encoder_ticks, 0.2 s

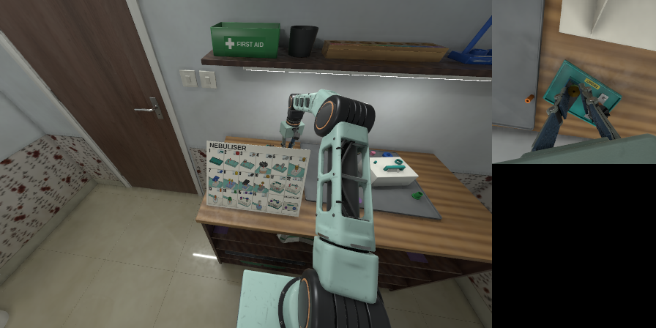R joints 6 57 16 59 -14 65 164, 680 21 98, 0 0 -100, -42 91 0, 25. Torso joints 392. Base. Camera 0 147 689, 69 9 -72, 13 -99 0
2115,2701,2227,2717,1885,2793,3914,25,392,0,0,2048

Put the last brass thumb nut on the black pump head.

2112,2703,2223,2713,1883,2797,3918,0,392,0,0,2048
